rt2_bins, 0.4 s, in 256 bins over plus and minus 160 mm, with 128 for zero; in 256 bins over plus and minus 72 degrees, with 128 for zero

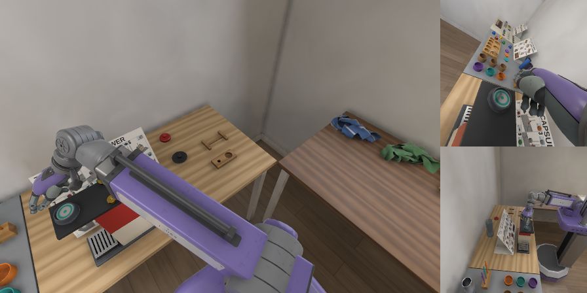R 497 347 341, 2 7 -100, 25 96 7, 0, tips 33 91 97, 29 115 113, 6 30 79, -9 27 73, -20 29 69. Base. Camera 21 129 894, 55 -36 -75, -55 -84 0

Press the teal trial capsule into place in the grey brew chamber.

0 125 103 123 128 140 125 255 128 127 127 128 125 129 128 128 126 128 128 126 128 128 127 128 128 128
